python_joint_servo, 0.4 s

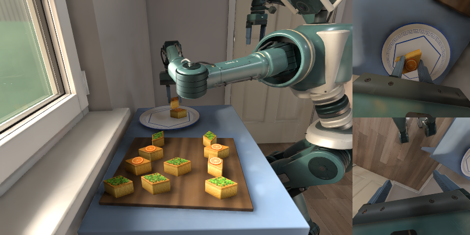R joints 134 34 -96 108 -49 97 -105, 337 -105 1068, 0 0 -100, 0 100 0, 110. L joints 70 75 -61 110 89 -101 -7, 402 378 865, 0 0 -100, 64 76 0, 33. Torso joints 266. Base. Camera -277 930 1163, 71 -58 -40, -65 -76 -5
right.servo_j([2.341, 0.597, -1.671, 1.888, -0.862, 1.693, -1.837])
right.gripper.move(0.110)
left.servo_j([1.227, 1.310, -1.069, 1.917, 1.547, -1.758, -0.118])
left.gripper.move(0.033)
torso.move(0.266)
base.move(0.000, 0.000, 0.000)

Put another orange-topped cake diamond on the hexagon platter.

right.servo_j([2.337, 0.599, -1.673, 1.897, -0.866, 1.686, -1.834])
left.servo_j([1.269, 1.069, -1.132, 1.732, 1.457, -1.758, -0.097])
left.gripper.move(0.030)
torso.move(0.269)
